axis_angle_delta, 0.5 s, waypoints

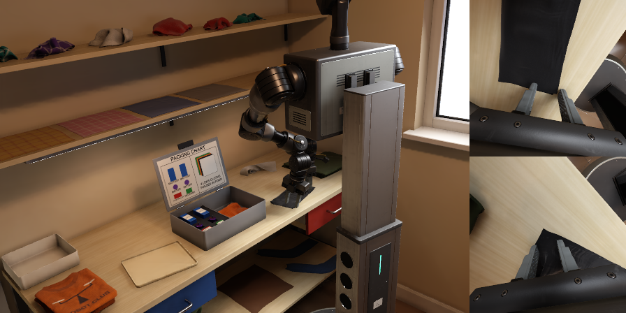R 447 -186 795, 0 0 -100, -92 40 0, 35. L 340 -3 804, 19 8 -98, -89 -40 -21, 40. Base. Camera -1105 1079 1746, 81 -45 -36, -51 -86 -7

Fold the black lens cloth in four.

right position: 0.0 0.0 3.9
left position: -0.6 -0.3 3.8; rotation: 0.87 0.09 -0.48 0.1
base: 0.0 0.0 0.0
